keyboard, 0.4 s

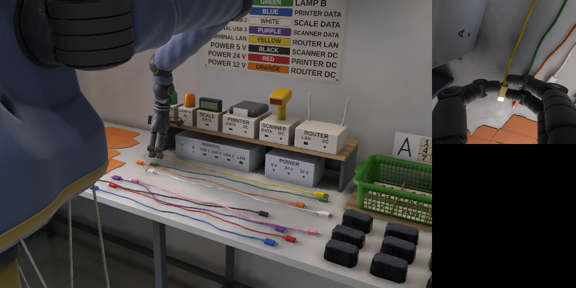R -220 636 1576, -12 99 0, -14 -2 -99, 7, tips 0 -17 159, 15 12 159, -15 13 160. Base. Camera 662, 0 35 94, 100 0 0

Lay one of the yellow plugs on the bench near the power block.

> a4 r5 s10 q16 x7
